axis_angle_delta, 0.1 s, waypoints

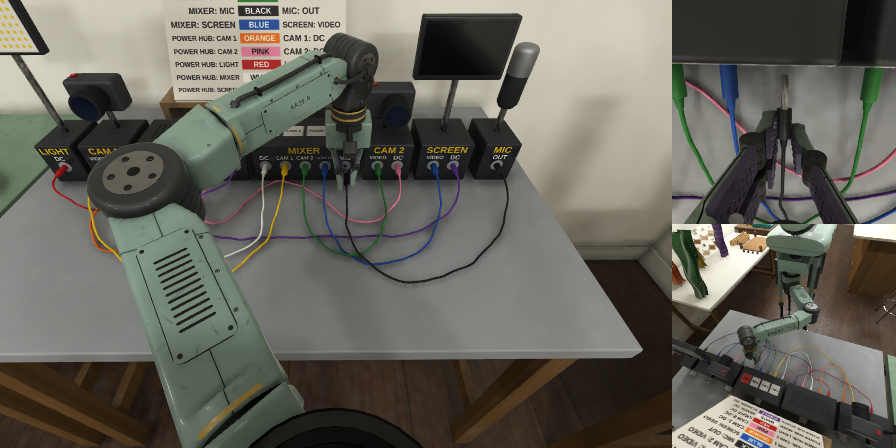R 805 -23 878, 5 0 -100, 2 -100 0, 12. Base. Head 0 46. Camera 237 0 1321, 70 0 -72, 0 -100 0

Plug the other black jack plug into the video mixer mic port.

position: 0.6 0.1 0.0; rotation: -0.06 0.26 0.96 1.1; gripper: 0.0
base: 0.0 0.0 0.0
head: -0.7 -0.8
